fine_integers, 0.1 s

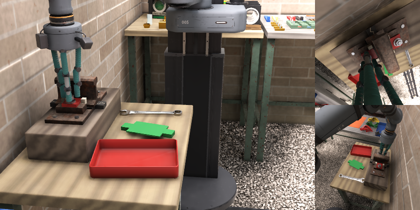R 598 -318 145, -1 0 -100, -97 -24 1, 29. Base. Camera 1583 81 521, -92 -14 -37, -14 99 -1
59783,-31849,14487,24665,-19355,-124,2921,0,0,0

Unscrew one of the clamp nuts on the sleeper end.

59780,-31857,14504,19083,-24855,-44,2925,0,-1,0
